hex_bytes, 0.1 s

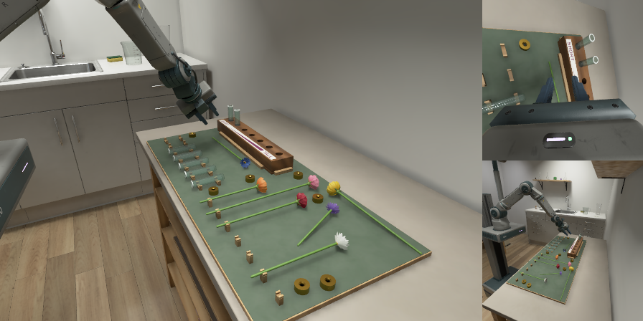R -111 338 1019, 32 75 58, 81 -54 25, 36. Base. Camera 1273, -1 44 90, 100 2 0

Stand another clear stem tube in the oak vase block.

80B77F7B784D7A462BAD4800800800
